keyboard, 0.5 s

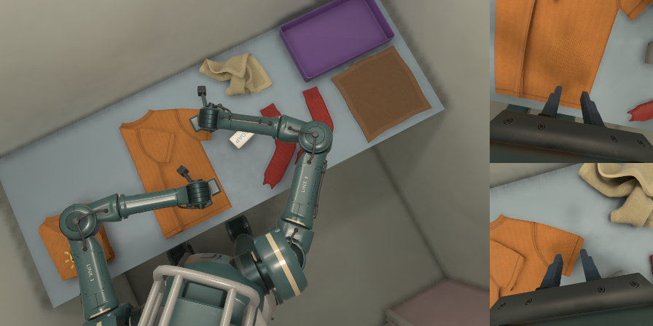R -123 1183 316, -14 95 27, 89 0 46, 34. L -127 1173 58, -3 100 5, 89 1 45, 36. Base. Camera 2061, 0 99 13, 100 0 0

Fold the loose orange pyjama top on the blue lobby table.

R> a12 f32 w17 L> d47 f41 s33 k2 l1
